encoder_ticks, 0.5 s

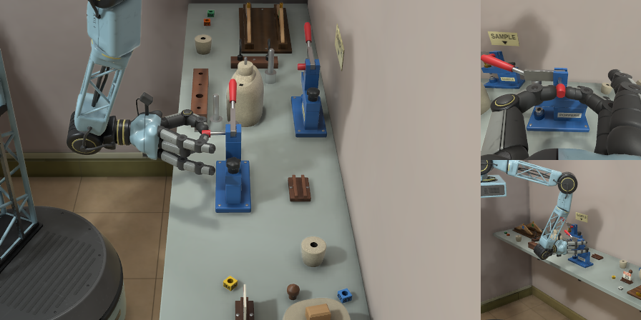R joints 16 99 1 106 -41 -108 73, 634 25 162, 92 38 -2, 38 -92 0, 11, tips 0 -18 157, 30 95 176, 0 16 159, -30 95 176. Torso joints 863. Base. Camera 1201 -1219 1136, -29 74 -61, 93 37 1
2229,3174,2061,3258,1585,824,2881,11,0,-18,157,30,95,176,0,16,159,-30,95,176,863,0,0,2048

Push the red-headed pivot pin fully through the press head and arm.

2269,3171,2100,3246,1551,874,2851,0,0,-1,147,30,96,176,0,-13,141,-30,95,176,864,0,0,2048
